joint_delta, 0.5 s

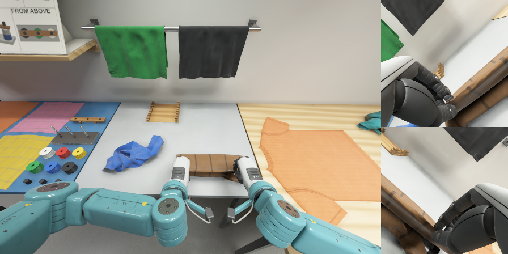R joints 23 44 -57 139 -24 -81 69, 434 -163 817, 42 0 -91, 91 -1 42, 0, tips 16 43 123, 21 56 125, 4 54 124. L joints 55 20 -91 125 -19 -104 86, 435 23 817, 42 -1 -91, -91 1 -42, 0, tips 16 -42 122, 21 -55 124, 5 -54 123. Torso joints 234. Base. Head 0 45. Camera 180 0 1290, 71 0 -71, 0 -100 0

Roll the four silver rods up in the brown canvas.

R493502496500488503505500t501511496i499491497m500498499 L504500487500497496511501t501490496i499508497m500501499 B499500500 E500500
